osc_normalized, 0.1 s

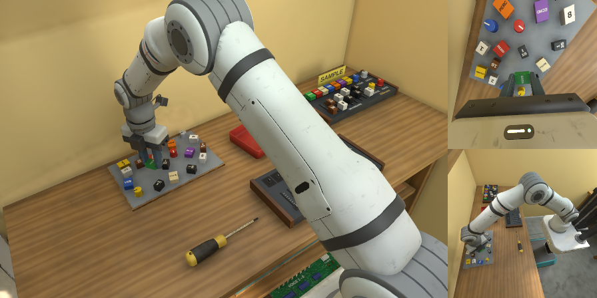R 688 91 919, 0 1 -100, -84 -55 -1, 31. Base. Camera 3 267 1541, 65 -38 -66, -55 -83 -6

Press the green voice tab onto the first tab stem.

[-0.100, -0.106, 0.006, 0.001, -0.002, 0.302, 0.99, 0.000, 0.000, 0.000]
